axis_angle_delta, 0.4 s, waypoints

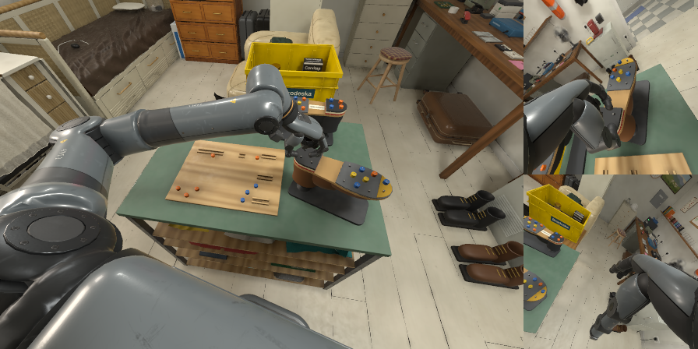R 506 -334 1282, 0 0 -100, 100 0 0, 96, tips 17 -13 122, 29 106 123, 6 107 125, -18 107 121. L 511 58 960, 1 0 -100, -52 86 0, 13, tips 17 -26 108, 26 -67 109, 6 -44 75, -13 -40 67. Base. Head 21 53. Camera 120 27 1367, 57 22 -79, 36 -93 0

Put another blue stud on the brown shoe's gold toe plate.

right position: 0.0 -0.1 0.0; rotation: -0.93 -0.28 -0.23 0.1
left position: -0.4 10.2 -6.2; rotation: 0.05 0.17 0.98 2.8; gripper: 1.4; thumb: 0.0 0.0 0.0; index: 0.0 0.0 0.0; middle: 0.0 0.0 0.0; ring: 0.0 -0.1 0.0
